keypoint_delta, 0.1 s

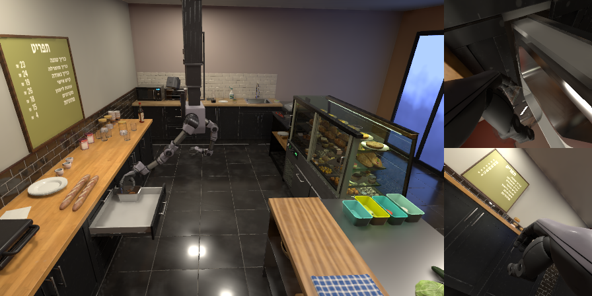R -342 1198 2612, -82 57 7, -57 -82 4, 34, tips 15 22 124, 23 72 125, 5 71 125, -13 72 121, -33 72 110. L -783 1146 1798, 29 37 -88, 96 -8 28, 78, tips 15 0 124, 25 -92 125, 5 -93 125, -15 -91 122, -36 -86 109. Base. Camera 1287, 1 39 92, 100 -2 0

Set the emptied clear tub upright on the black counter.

R500500500503504500498496500t500500500i500500501m500500501r500500500l499500500 L501477494484523507513521515t501488501i501506501m500503500r499502500l500500500 B500500500
